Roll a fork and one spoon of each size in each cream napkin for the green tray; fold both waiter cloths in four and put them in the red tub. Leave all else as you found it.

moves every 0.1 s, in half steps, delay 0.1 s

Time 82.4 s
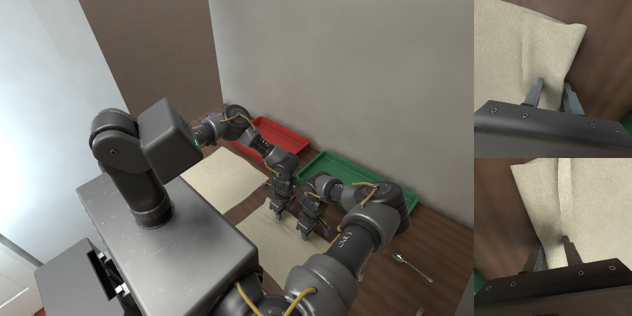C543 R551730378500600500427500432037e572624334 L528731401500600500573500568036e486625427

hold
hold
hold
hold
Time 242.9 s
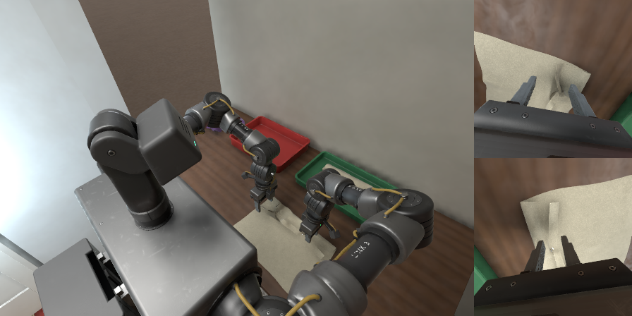C543 R551720369500600500427500431033e580621325 L510718407500600500573500569065e470619442

R502492468 L486500503500500500497
R500494476 L488502503
R501496486 L494500500500502502497
hold
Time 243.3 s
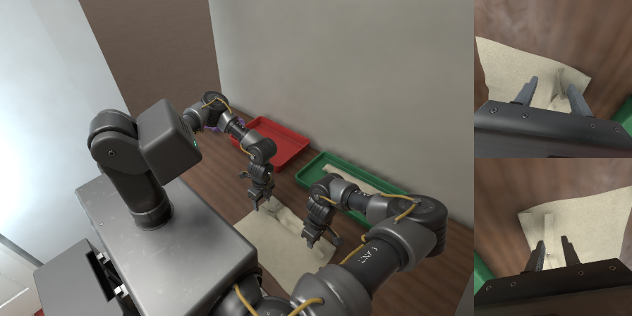C543 R552718363500600500427500432033e583620320 L507718408500600500573500569056e468619443

L500500500500500500497
hold
L500500500500500500497
hold
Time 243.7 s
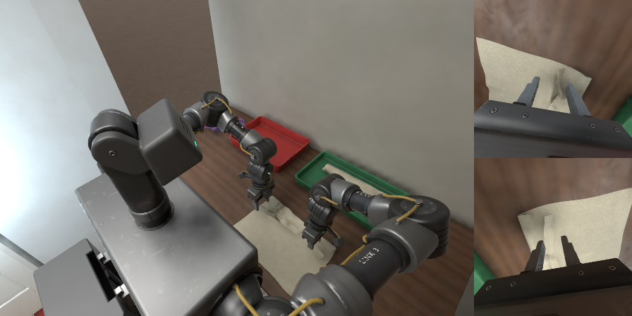C543 R552718362500600500427499432033e584620319 L507718408500600500573500568053e468619443

L500500500500500500497
R500500500
L500500500500500500497
hold
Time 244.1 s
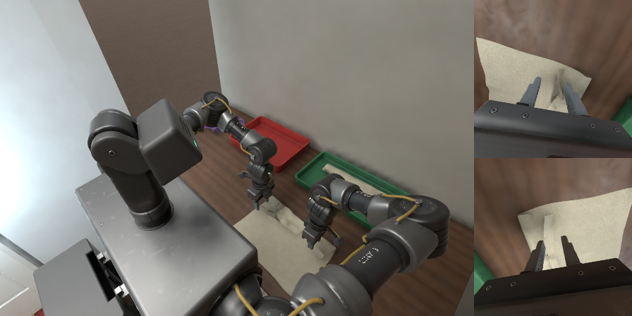C543 R552718362500600500427499432033e584620319 L507718408500600500573500568044e468619443

L500498500500500500497
hold
L500500498500500500497
hold
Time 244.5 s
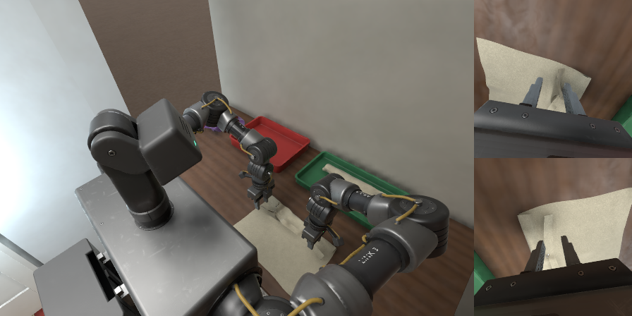C543 R552718362500600500427499432033e584620320 L507718408500600500573500568038e468619443

L500500500500500500497
R500504500 L500504504
R502508500 L503508508
R506518502498500502500 L503516514498500502500
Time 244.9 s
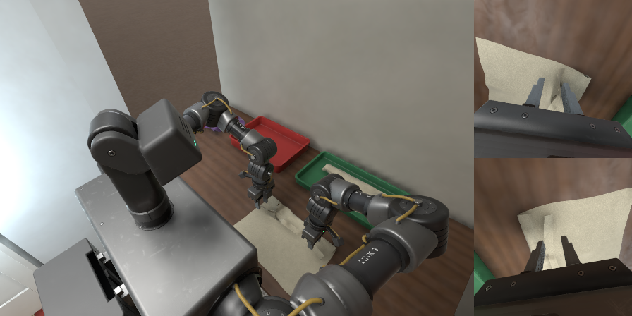C543 R552718362500600500427499432033e584620320 L507719408500600500573500568035e468619443

R508524501 L508522521
R510530501498498502500 L508528523496500502500
R508530501498498502500 L508530521498500502500e504512496
R506528502 L503528514
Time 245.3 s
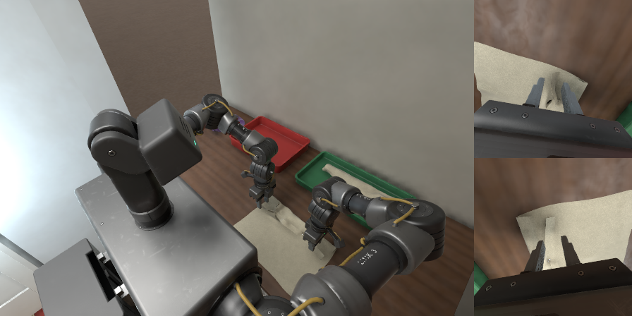C543 R553723363498600498427498431033e583623319 L509723412498600498573502568035e467622443

R502526500 L503526508
R502526500 L500526502
R500524500 L500524500
R500522500 L500522500
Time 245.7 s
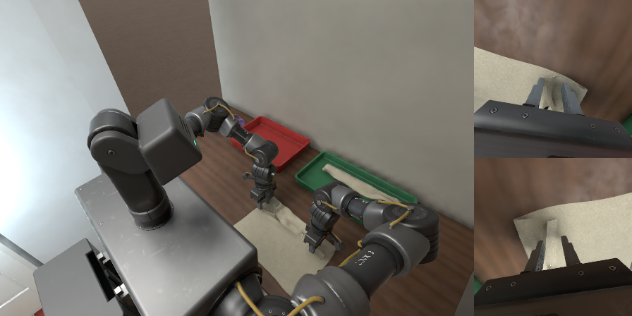C543 R554728363498600498427497431033e582627320 L509728413498600498573503568035e468624442

R500518500 L500518500
R500510500 L500512500
R500504500
hold
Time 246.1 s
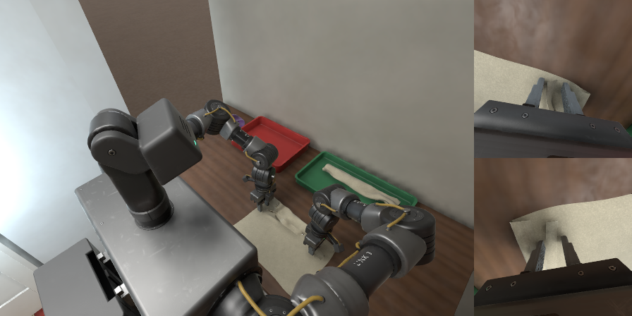C543 R554731363498600498427497431033e582629320 L509731413498600498573503568035e468627442

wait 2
R500500500500500500495 L500500500498500500493
R500500498500500500489 L500498500500500500487
hold
R500500498500500500490 L498498498500498500490
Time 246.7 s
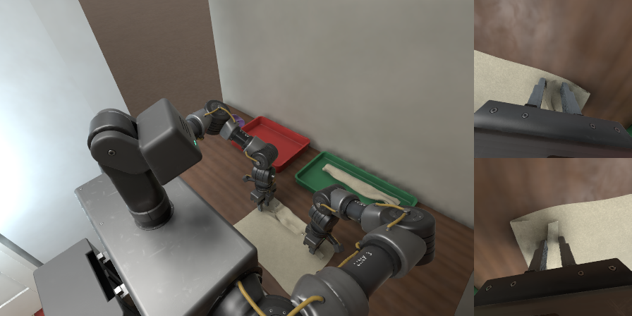C543 R554731363498600498427497431022e582630320 L509731413498600498573503568023e468627442

R498500498500502500490 L498500498500498500490
R498498498500502500497 L498500498500500500496
hold
R500500498500500500494 L500500498500500500495
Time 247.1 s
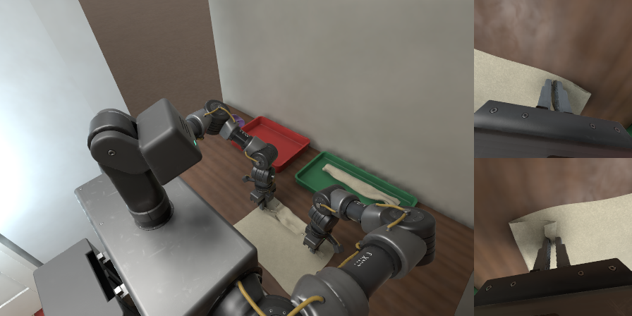C543 R554731363498600498427497432012e582630320 L509731413498600498572503569009e468627442

R500500498
L500500498500500498500
R498500498500500498495 L498500500
R498500498502500498500
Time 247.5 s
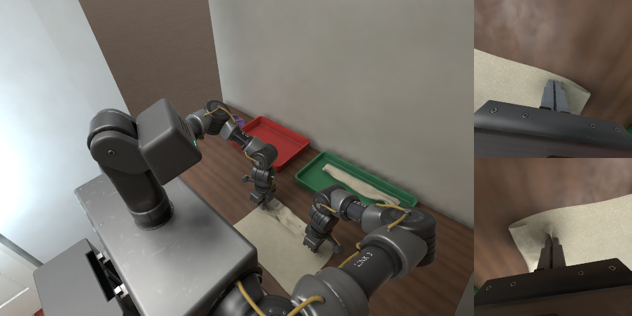C543 R554731362498600498427497432002e582629319 L509731413498600498573503569002e468627442

L498498500502500500500
R500500500502500498500 L500498498502500498500
hold
L500500500502500498500
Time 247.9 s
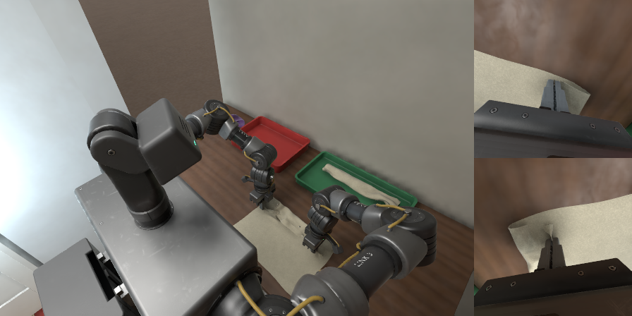C543 R553731362499600499427499432002e582630319 L509731413499600499573501569002e468627442

hold
hold
hold
hold
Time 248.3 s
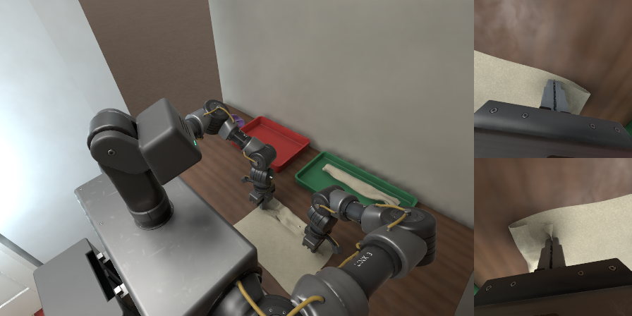C543 R553731362500600499427499432002e582630319 L509731413500600500573500569002e467627442

R502498500 L502496500
R502494502 L502492502
R504488504502500500500 L504488502
R504482506 L504484504
R506480506 L506480504
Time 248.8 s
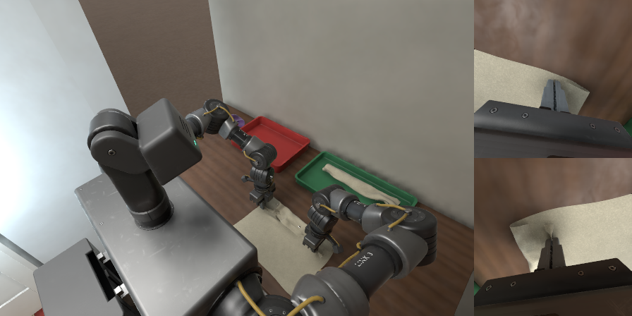C543 R554730362500600499427499432002e582629319 L509730413500600500573500569002e468626442

R506478506 L508478505
R507480508e500478506 L508478505
R507480508500500498500 L509480507
R509480509 L511482509
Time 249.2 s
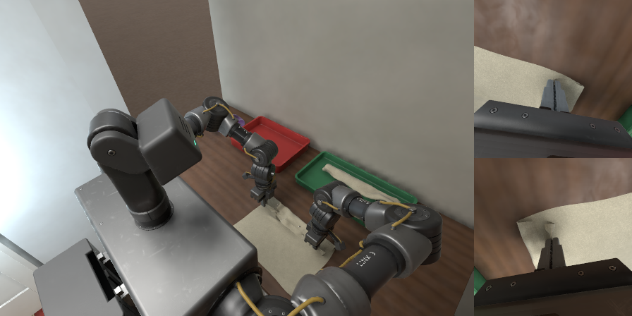C543 R555726364500600500427500432002e583626319 L511726414500600500573500569002e468624443

R509482507 L513484511
R511484509 L515484513
R511484509 L515484513
R511484511 L513484513
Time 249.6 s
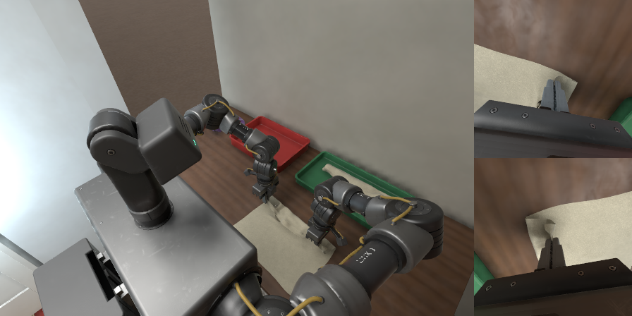C543 R557723365501600500427500432002e583623320 L513723416500600500573500569002e468621443

R509484511 L511484511
R509486509 L511484511
R509486507 L511486511
R508490505 L511488509502500500500
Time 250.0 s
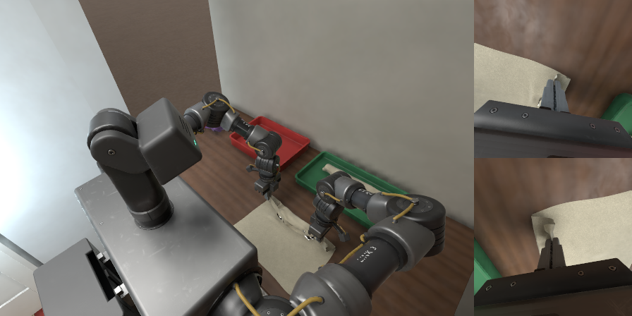C543 R559720367500600500427500432002e583621321 L515720418500600499573500569002e469619443

R506492504 L506492506
L504496504
hold
R500500500
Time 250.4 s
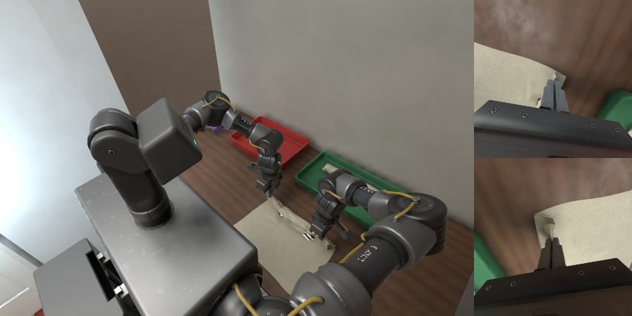C543 R560718368500600500427500432002e583619321 L517718420500600500573500569002e469618442

hold
hold
hold
hold
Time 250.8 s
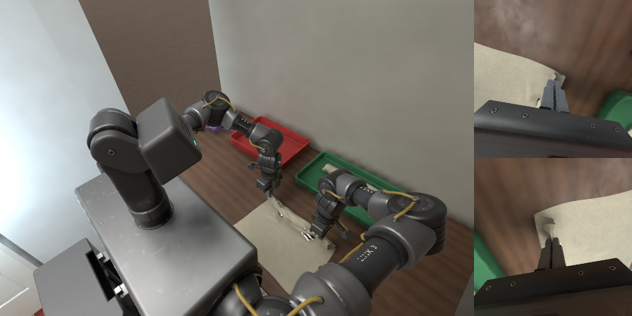C543 R560718368501600500427500432002e583619321 L517718420500600500573500569002e470618442

R502498502 L500498502
R506496506 L504498504
R511494511 L511494509
R515494517 L515494513
R519492519 L517492517
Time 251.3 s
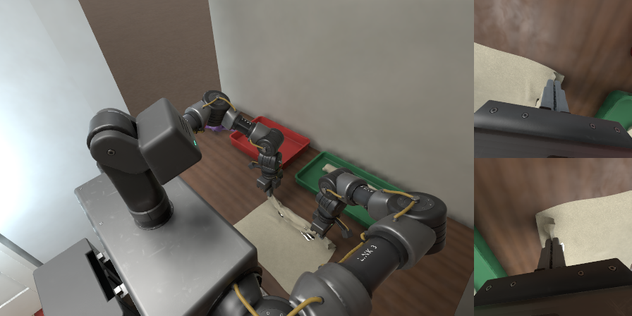C543 R561718369501600500427500432002e583619321 L518718420500600500573500569002e470618442

R520492521500498500500 L517492517
R520490521 L519490517e512486493
R520492521 L519490517
R521492518502500500500 L519492517
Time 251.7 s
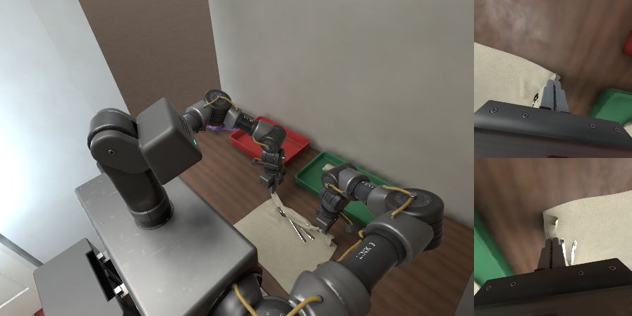C543 R564716373500600500427500431002e582618323 L521716423500600500573500569002e471617441

R521496518 L517496517
R522500520 L519500519
R522504520 L519504517
R522508520502500498500 L519508517502500498500
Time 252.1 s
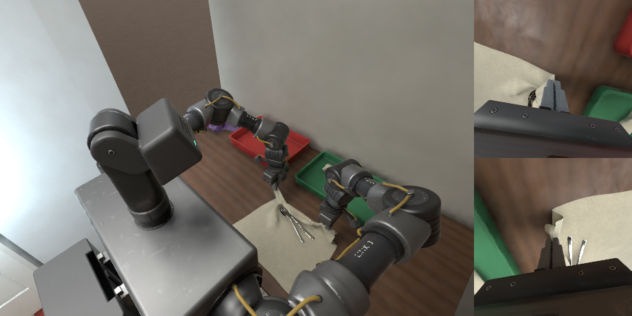C543 R568715377500600501427501431002e581618324 L524715427500600500573500569002e473616440

R520510521 L517510517
R520510521504500498500 L517510519502500496500
R519510519 L517510517502500498500
R519510519502500498500 L517510517504500498500
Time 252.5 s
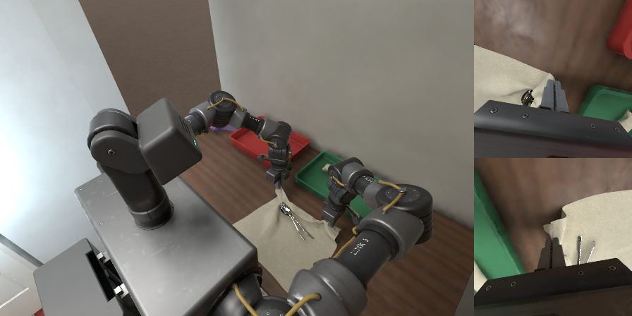C543 R572717380501600502427502431002e579619326 L528717430501600501573499569002e475617438

R519512519502500496500 L517512517
R519514519 L517514517502500498500
R519516517 L515518515502500498500
R515520515 L515520513
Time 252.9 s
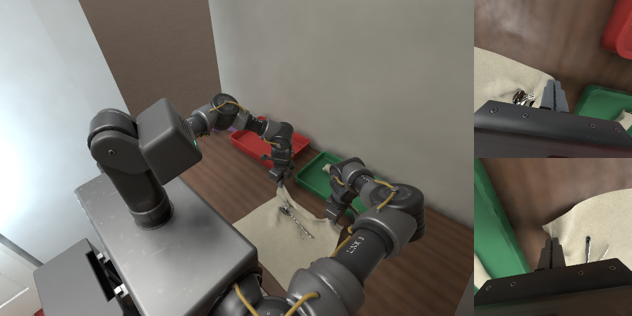C543 R576720384503600503427504431002e577621329 L531720433502600502573497569002e477619436

R515522515502500498500 L515522513
R515522513 L515520515502500498500
R515520515 L513522513
R513520513 L513522511
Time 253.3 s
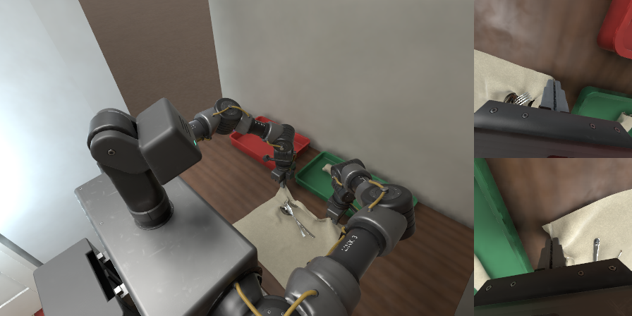C543 R579723387503600503427505431002e574624331 L534723436503600503573496568002e480622434

R511522511502500498500 L511522511
R509520509 L511518509
R507518508 L507518508
R504512504 L506512504
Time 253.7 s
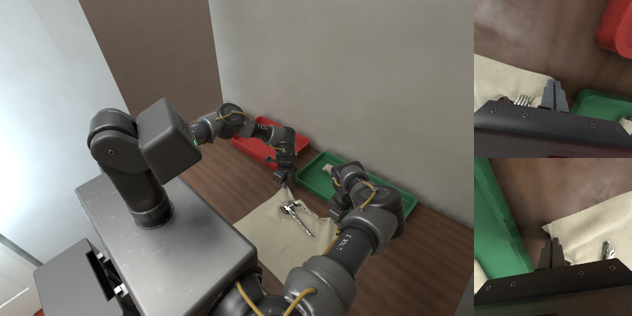C543 R581727389504600504428506431002e571627333 L536728438503600503573495568002e482626431

R502510502 L502510504
R502504502500500500500
hold
hold
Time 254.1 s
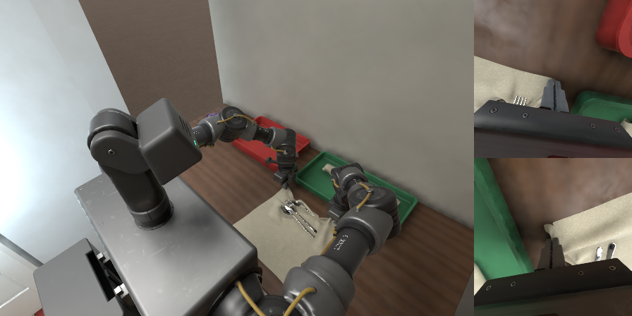C543 R582729390504600504428506431002e570629334 L537730439503600503573495568002e483628429

hold
R500500498500500500510 L500498500500500500508
R500500498500500500514 L500498500500500500514
R500498498 L500496500
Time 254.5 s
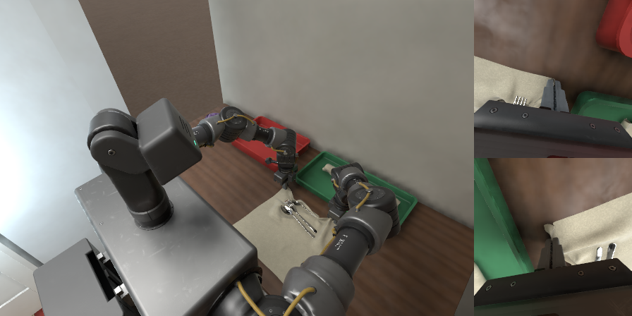C543 R582729390504600504428506431002e570629334 L537730439503600504573495568002e483628429

R500496500500500500506 L500496500500500500513
R500494500 L500494500
R500494500500502500504 L500494500500500500504
R500486500498502502500 L500486500
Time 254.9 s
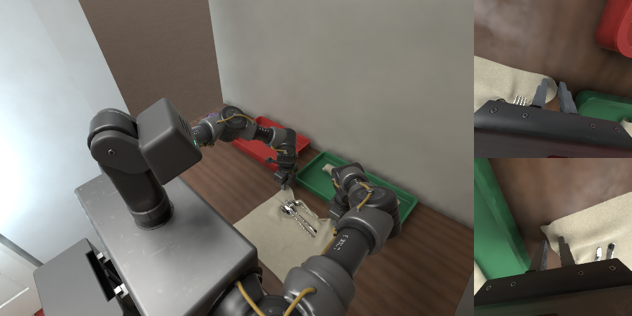C543 R582729389504600504428506431022e570629334 L537729439503600503573495568022e483627430

R500478498498500502504 L500476500500500500504
R500468500 L500468500498500500500
R498466496498500502514 L498464498498500500514
R492464497e510468497 L495466488498500502500
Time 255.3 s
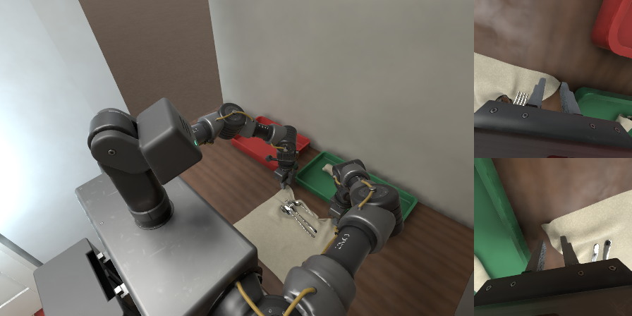C543 R582726389503600503427504432030e571626334 L537726439504600503573495568030e482624431

R481468493498500502515 L494468478498500502515
R469470488 L491470463
R461472483498500502514 L488472453498500502515e495472508
R456472481 L488472447
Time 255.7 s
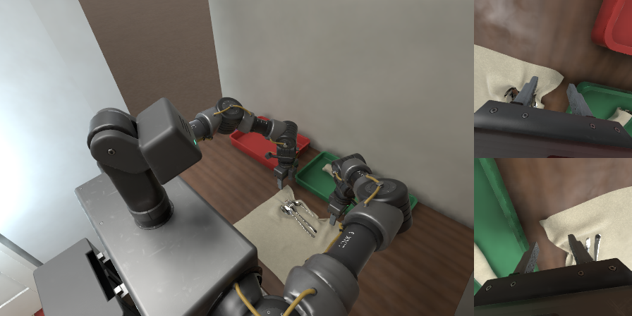C543 R579719388502600502427503432058e573621333 L536719435503600502573497568058e481620433

R457472483498500502515 L486474447498500502514
R455472483 L488472447
R455474483498500502515 L488474447498500502515
R457474483 L488474445498500502500
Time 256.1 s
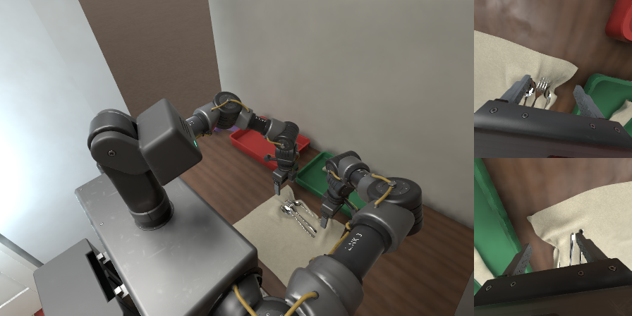C543 R571714385501600501427502432086e576617330 L534714425502600501573498568086e480616434

R457474483498500502500 L488474447498500502500
R463478485 L491478455498500502500
R473484488 L493484466
R486492495 L495492482
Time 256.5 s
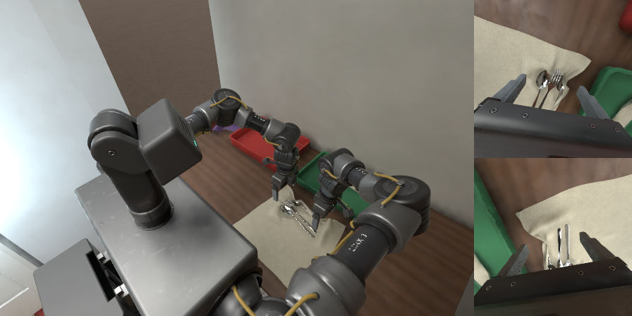C543 R564710382500600501427501432100e578615328 L532710417501600501573499569101e480613434

R494496498 L498496494
hold
hold
hold
